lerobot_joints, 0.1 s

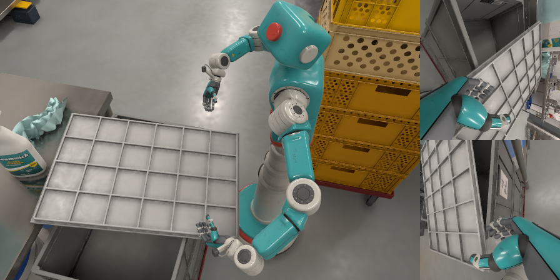R joints 57 52 -67 114 -82 47 -87, 297 -6 903, -38 92 -13, 56 11 -82, 41, tips 10 5 82, 14 56 83, 3 56 83, -8 57 80, -19 58 72. L joints 119 116 -129 63 161 -74 44, 218 431 922, 65 -74 18, -45 -18 87, 41, tips 10 -5 82, 14 -56 83, 3 -56 83, -8 -57 80, -19 -58 72. Torso joints 325. Camera 124 764 1772, 13 -58 -81, -97 -22 0
{"right_j1.pos": 56.6, "right_j2.pos": 51.6, "right_j3.pos": -67.4, "right_j4.pos": 113.9, "right_j5.pos": -81.6, "right_j6.pos": 46.8, "right_j7.pos": -87.2, "right_grip.pos": 65, "right_thumb_x.pos": 10.0, "right_thumb_y.pos": 5.2, "right_thumb_z.pos": 82.4, "right_index_x.pos": 13.8, "right_index_y.pos": 56.2, "right_index_z.pos": 83.0, "right_middle_x.pos": 2.7, "right_middle_y.pos": 56.1, "right_middle_z.pos": 82.9, "right_ring_x.pos": -8.2, "right_ring_y.pos": 56.6, "right_ring_z.pos": 80.4, "right_little_x.pos": -18.6, "right_little_y.pos": 58.1, "right_little_z.pos": 72.4, "left_j1.pos": 119.0, "left_j2.pos": 115.9, "left_j3.pos": -129.5, "left_j4.pos": 63.3, "left_j5.pos": 160.6, "left_j6.pos": -73.8, "left_j7.pos": 44.3, "left_grip.pos": 65, "left_thumb_x.pos": 10.1, "left_thumb_y.pos": -5.2, "left_thumb_z.pos": 82.5, "left_index_x.pos": 13.8, "left_index_y.pos": -56.3, "left_index_z.pos": 83.0, "left_middle_x.pos": 2.7, "left_middle_y.pos": -56.3, "left_middle_z.pos": 82.8, "left_ring_x.pos": -8.2, "left_ring_y.pos": -56.7, "left_ring_z.pos": 80.4, "left_little_x.pos": -18.6, "left_little_y.pos": -58.1, "left_little_z.pos": 72.4, "t1.pos": 325.2}

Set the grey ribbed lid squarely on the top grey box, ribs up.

{"right_j1.pos": 50.7, "right_j2.pos": 56.4, "right_j3.pos": -68.8, "right_j4.pos": 117.9, "right_j5.pos": -81.3, "right_j6.pos": 42.5, "right_j7.pos": -85.7, "right_grip.pos": 65, "right_thumb_x.pos": 10.0, "right_thumb_y.pos": 5.2, "right_thumb_z.pos": 82.5, "right_index_x.pos": 13.9, "right_index_y.pos": 56.9, "right_index_z.pos": 82.9, "right_middle_x.pos": 2.6, "right_middle_y.pos": 56.4, "right_middle_z.pos": 82.8, "right_ring_x.pos": -8.2, "right_ring_y.pos": 56.5, "right_ring_z.pos": 80.4, "right_little_x.pos": -18.6, "right_little_y.pos": 58.6, "right_little_z.pos": 72.0, "left_j1.pos": 122.8, "left_j2.pos": 122.0, "left_j3.pos": -129.1, "left_j4.pos": 61.8, "left_j5.pos": 154.3, "left_j6.pos": -73.2, "left_j7.pos": 50.3, "left_grip.pos": 65, "left_thumb_x.pos": 10.1, "left_thumb_y.pos": -5.2, "left_thumb_z.pos": 82.5, "left_index_x.pos": 13.9, "left_index_y.pos": -56.9, "left_index_z.pos": 82.9, "left_middle_x.pos": 2.7, "left_middle_y.pos": -56.6, "left_middle_z.pos": 82.8, "left_ring_x.pos": -8.3, "left_ring_y.pos": -57.3, "left_ring_z.pos": 80.3, "left_little_x.pos": -18.6, "left_little_y.pos": -58.6, "left_little_z.pos": 72.0, "t1.pos": 325.0}
